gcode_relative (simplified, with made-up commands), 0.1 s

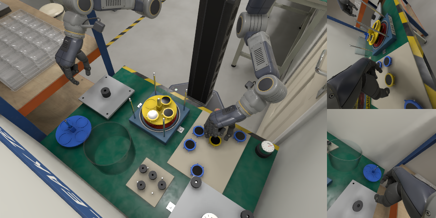R 559 -204 173, 0 9 -100, 100 -1 0, 22, tips 15 21 125, 15 72 126, 6 44 74, -10 40 66, -21 40 59. L 434 283 45, 38 18 -91, -43 90 0, 33, tips 15 -14 124, 15 -79 125, 6 -43 74, -10 -40 66, -22 -40 59. Base. Camera 783 305 691, -44 -32 -84, -56 83 -2

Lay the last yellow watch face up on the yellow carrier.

T1 G91 G1 X0.0 Y0.0 Z0.0 A0.0 B0.0 C0.0 S21.5
T2 G91 G1 X-0.6 Y0.2 Z-5.2 A0.0 B0.0 C0.0 S31.1
T2 M100 (thumb) -0.9 2.1 0.5
T2 M100 (index) -0.5 -3.0 0.4
T2 M100 (middle) 0.0 -0.5 1.2
T2 M100 (ring) 0.0 0.5 1.2
T2 M100 (little) 0.4 0.0 1.0
